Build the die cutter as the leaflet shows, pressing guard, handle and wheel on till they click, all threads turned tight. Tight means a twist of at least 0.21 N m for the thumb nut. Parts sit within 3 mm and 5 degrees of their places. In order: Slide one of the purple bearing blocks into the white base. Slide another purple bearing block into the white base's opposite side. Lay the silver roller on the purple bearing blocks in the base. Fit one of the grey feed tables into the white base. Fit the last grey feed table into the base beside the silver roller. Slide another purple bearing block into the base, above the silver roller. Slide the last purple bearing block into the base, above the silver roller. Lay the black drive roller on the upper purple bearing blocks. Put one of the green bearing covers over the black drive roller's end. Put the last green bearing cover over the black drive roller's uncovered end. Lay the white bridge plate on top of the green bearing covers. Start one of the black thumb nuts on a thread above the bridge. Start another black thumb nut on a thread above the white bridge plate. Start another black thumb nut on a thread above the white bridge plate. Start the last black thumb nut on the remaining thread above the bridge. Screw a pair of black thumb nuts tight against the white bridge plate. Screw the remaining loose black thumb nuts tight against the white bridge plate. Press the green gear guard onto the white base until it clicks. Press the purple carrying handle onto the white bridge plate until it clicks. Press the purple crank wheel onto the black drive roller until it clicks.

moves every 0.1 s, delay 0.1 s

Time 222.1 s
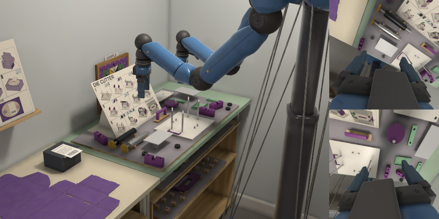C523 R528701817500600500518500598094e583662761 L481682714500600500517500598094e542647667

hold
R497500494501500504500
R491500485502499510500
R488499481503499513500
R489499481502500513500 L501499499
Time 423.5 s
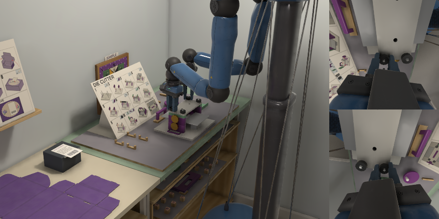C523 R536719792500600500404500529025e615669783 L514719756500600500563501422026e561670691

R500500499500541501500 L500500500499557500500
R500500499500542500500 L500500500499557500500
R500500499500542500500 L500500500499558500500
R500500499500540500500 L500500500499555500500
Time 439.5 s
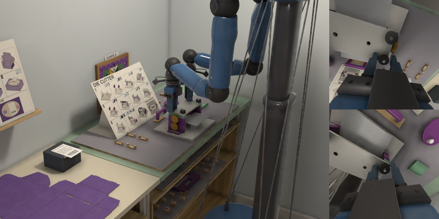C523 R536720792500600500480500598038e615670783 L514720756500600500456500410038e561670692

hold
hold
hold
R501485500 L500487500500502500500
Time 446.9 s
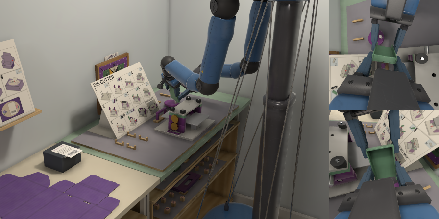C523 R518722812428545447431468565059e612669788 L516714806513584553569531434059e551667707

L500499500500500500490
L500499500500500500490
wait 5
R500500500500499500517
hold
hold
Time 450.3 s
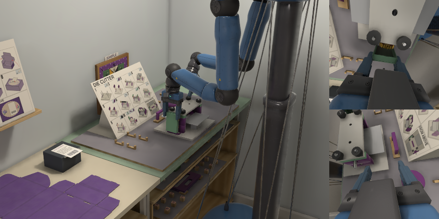C523 R528722813463571439414500552076e606668793 L514723741499600500586501449059e569669682

L505501507
hold
hold
L499500500
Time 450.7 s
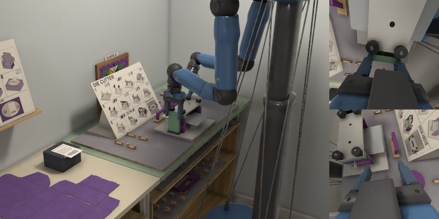C523 R528722813463571439414500552076e606668794 L516723744499600500586501448059e568669683

L500500501500500499500
L501500503
L501501503
L501503501
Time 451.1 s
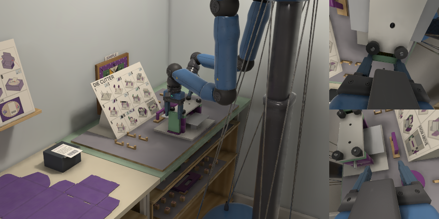C523 R528722813464571439414500552076e606668793 L516724745500600500586500448059e567669684

L501504500
L501505500
L500504500
hold
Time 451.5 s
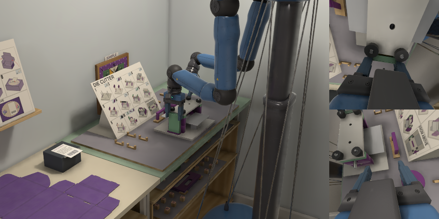C523 R528722813463571439414500552076e606668794 L516726745500600500586500448059e567669684

L500501500
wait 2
L500504500
L500506500
L500509500
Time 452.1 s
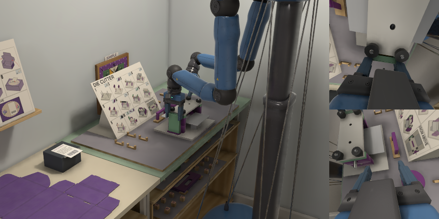C523 R528722813463571439414500552076e606668794 L516726745500600500586500448059e567669684

L500512500
L500514500
L500515500
hold
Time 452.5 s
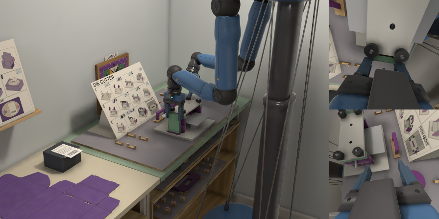C523 R529722813463571439414500552076e606668793 L516726745500600500586500448059e567669684

hold
L500512500
L500509500
L500506500
L500502500
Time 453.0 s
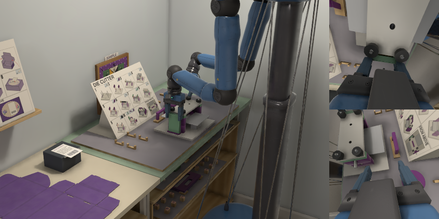C523 R529722813463571439414500552076e606668794 L516726745500600500586500448059e567669684

L500500500
L500498501
hold
hold
L500499501
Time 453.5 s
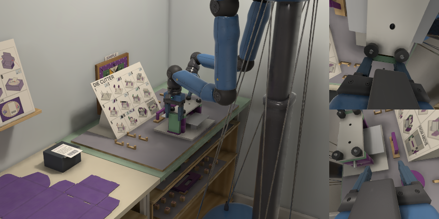C523 R528722813463571439414500552076e606668794 L516726745500600500586500448059e567669683

L500500501500500500517
hold
hold
hold
hold
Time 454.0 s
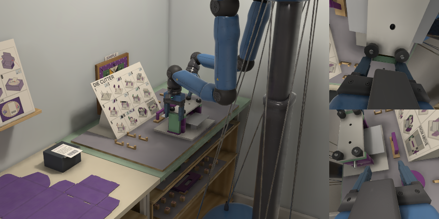C523 R528722813463571439414500552076e606668793 L516726745500600500586500448073e567669684

L500500499
L500497499
L500485499
L500471501
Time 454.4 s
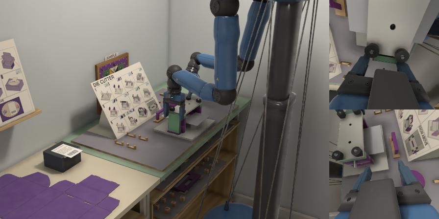C523 R528722813463571439414500552076e606668794 L516725745500600500586500448076e567669684

L496463511
L491463524500500500463
L485473539
L482487550
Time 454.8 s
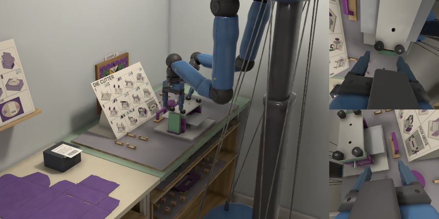C523 R528722813463571439414500552076e606668794 L514711750500600500586500448076e563670689

L482503553
L483516552
L485527548
L488533544
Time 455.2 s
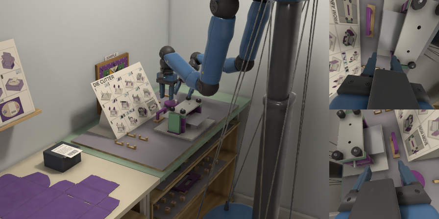C523 R528722813464571439414500552076e606668793 L507711773500600499586499448039e550667708

L490532537
L492528531
L494523524
L496518518
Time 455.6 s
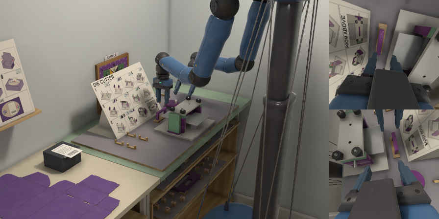C523 R528722813463571439414500552076e606668793 L502724790500600499586499448039e543662722

L498510509
hold
L500500499
hold
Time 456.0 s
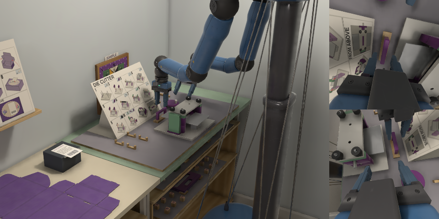C523 R528722813464571439414500552076e606668793 L501729795500600500586500448039e541659726

L500501500
L500508500
L500516500
L501519499
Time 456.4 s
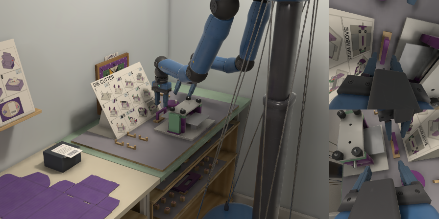C523 R528722813463571439414500552076e606668793 L501731795500600500586500448039e541659726

L501518499500500500461
L500516499
L500512500
L500506500
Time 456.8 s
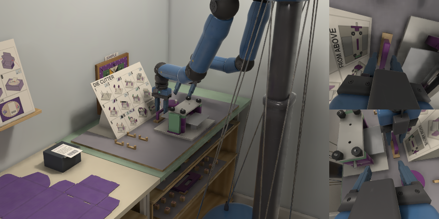C523 R528722813463571439414500552076e606668794 L501739794500600500586500448035e540658728

hold
L500501500
hold
hold
hold
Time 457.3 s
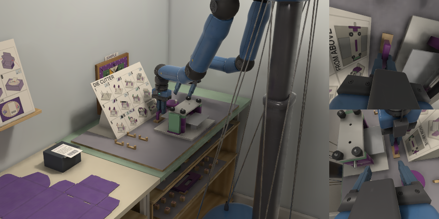C523 R528722813463571439414500552076e606668793 L501740794500600500586500448015e539658729

R497501504500509495500 L500489500502500500500
R495502507499519489500 L501478500505499501500
R494502508498525486500 L504471496512500502500
R493501509498528485518 L507470490517500502500
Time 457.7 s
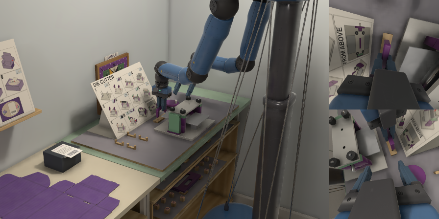C523 R527723815460574446426510567076e607668793 L501734795499600506586504449015e541660725

R493501510498531483500 L514465484517501504500
R493502511497534482500 L521460480513503506500
R492503512496536482500 L528462478507504506500
R493504513496537482500 L534466477501503505500
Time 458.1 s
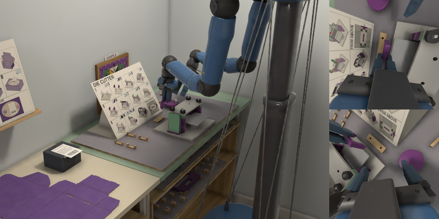C523 R523724820459583462471527592094e608669790 L508718787493596528584521449015e553668705

R493504513496538483500 L539473475494501502500
R493504512496538484500 L543481472488500499500
R494504512496538484500 L538489473485499495500
R494504512497539484500 L527497478484497492500
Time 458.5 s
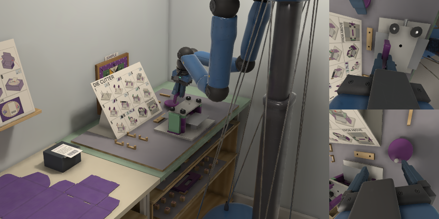C523 R520725825465591480533533589094e607668791 L526707776491598518582517446015e560669694

R494504511497539485500 L515504486486496493500
R494504512498539486500 L507510494491497495500
R494504512498539486500 L502509498495498497500
R494504511499539486500 L501504499
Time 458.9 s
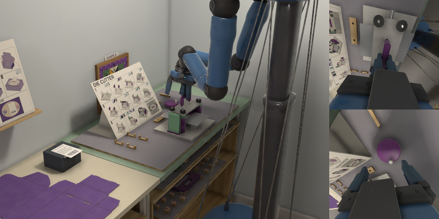C523 R518727831479597493583522551094e600667793 L532710770500600501586501448015e559669697

R495504509500537488500
R496503508500532490500
R497502507500526491500
R497502505500520493500
